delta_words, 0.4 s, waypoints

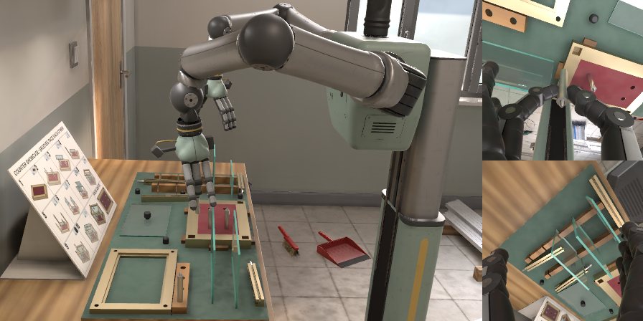R -78 435 1707, 0 100 0, 85 0 -53, 126, tips 0 -75 145, 23 74 147, 0 74 147, -23 74 147. L -87 475 1175, 11 99 4, -29 -1 96, 6, tips 0 13 144, 23 -78 145, 0 -11 146, -23 -84 143. Base. Camera 656, 2 32 95, 100 -5 0

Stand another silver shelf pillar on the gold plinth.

R right 0 L right 12 down 4 away 165 tipaway 2 ccw 10 tipright 4 close 6t500484492i500500500m500524488r500496497 B500500500
